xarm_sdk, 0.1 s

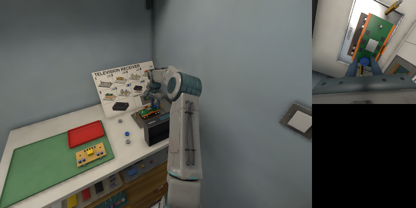R 642 -248 906, 0 0 -100, 86 50 0, 34. Base. Camera -1 108 1484, 69 -39 -61, -49 -87 0
arm.set_servo_cartesian([641.8, -247.5, 906.5, -180.0, 0.3, 120.3])
arm.set_gripper_position(266)
base.move(0.0, 0.0, 0.0)

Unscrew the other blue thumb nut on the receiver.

arm.set_servo_cartesian([642.4, -246.7, 906.3, -180.0, 0.3, 89.3])
base.move(0.1, 0.0, 0.0)
